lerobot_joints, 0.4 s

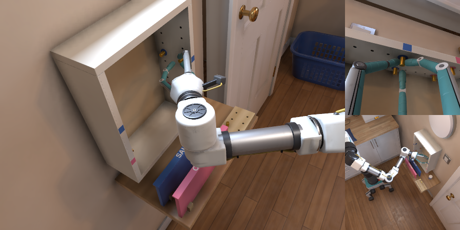R joints 40 35 -57 88 -31 -86 -74, 742 -394 322, 70 -69 -15, 6 27 -96, 15, tips 0 -12 200, 9 6 199, -16 9 200. Torso joints 434. Base. Camera 326 82 759, 49 -49 -72, -77 -62 -10
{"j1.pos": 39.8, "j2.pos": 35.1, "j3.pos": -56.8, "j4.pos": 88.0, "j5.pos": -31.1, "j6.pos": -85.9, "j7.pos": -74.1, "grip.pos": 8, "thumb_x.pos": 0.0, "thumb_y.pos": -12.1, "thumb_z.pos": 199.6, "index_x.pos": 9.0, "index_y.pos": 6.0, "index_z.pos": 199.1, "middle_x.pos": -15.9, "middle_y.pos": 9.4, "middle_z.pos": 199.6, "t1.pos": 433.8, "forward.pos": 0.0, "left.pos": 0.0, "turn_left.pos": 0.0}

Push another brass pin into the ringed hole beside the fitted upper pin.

{"j1.pos": 39.8, "j2.pos": 35.3, "j3.pos": -56.8, "j4.pos": 87.9, "j5.pos": -31.0, "j6.pos": -85.8, "j7.pos": -74.3, "grip.pos": 0, "thumb_x.pos": 0.0, "thumb_y.pos": -10.9, "thumb_z.pos": 199.5, "index_x.pos": 8.8, "index_y.pos": 5.1, "index_z.pos": 198.9, "middle_x.pos": -15.6, "middle_y.pos": 9.6, "middle_z.pos": 199.6, "t1.pos": 433.8, "forward.pos": 0.0, "left.pos": -0.1, "turn_left.pos": 0.0}
